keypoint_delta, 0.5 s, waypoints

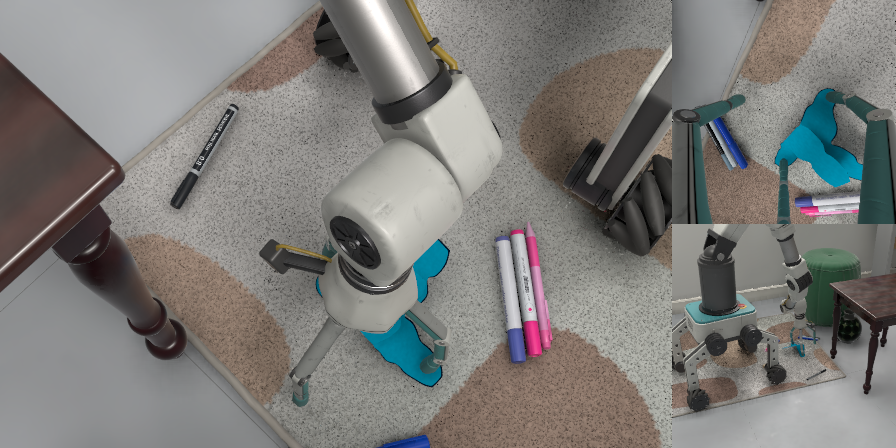R -3 890 209, -10 99 -11, 67 14 72, 139, tips 0 -72 200, 68 38 199, -67 38 199. Base. Camera 916, -2 93 36, 100 2 0

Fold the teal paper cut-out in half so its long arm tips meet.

R513504498518503523478497477t500514500i480490501m519490501 B500500500
